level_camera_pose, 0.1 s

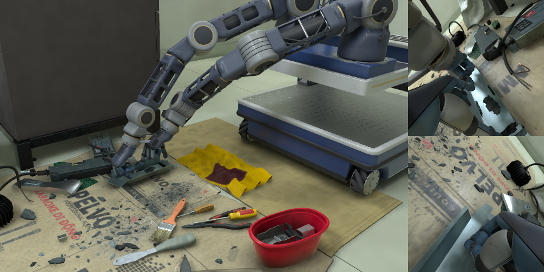R -235 685 1176, 19 98 7, -80 20 -57, 0, tips 18 37 68, 16 31 100, 5 37 63, -8 34 56. L -157 651 1247, -7 99 7, 74 0 67, 60, tips 13 10 103, 13 -89 104, 5 -37 62, -8 -34 56. Camera 697, 1 41 91, 100 -2 0
R441671544519598507420520443000t500500500i500500500m500500500r500500500 L461663562493599507574500567060t500500500i500500500m500500500r500500500

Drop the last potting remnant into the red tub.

R442672544519598507420520443000t501501501i499505503 L459664561493599508574500568058t500497501i500502501
